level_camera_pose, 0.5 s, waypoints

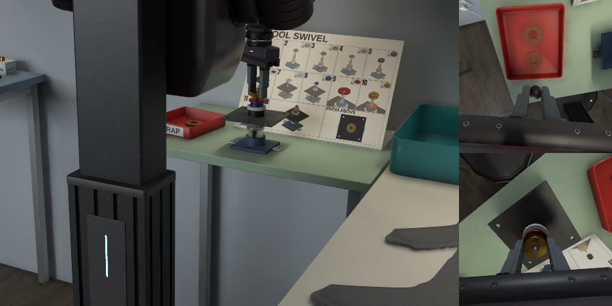R 82 414 1729, 0 100 0, -57 0 82, 35. L -134 404 1825, 0 100 0, 74 0 -67, 17. Base. Camera 560, 1 32 95, 100 -3 0
R520604682500600500443500582035 L467601706500600500574500433017 B500500500

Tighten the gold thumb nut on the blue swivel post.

R520603682500600500492500600024 L467601706500600500574500433000
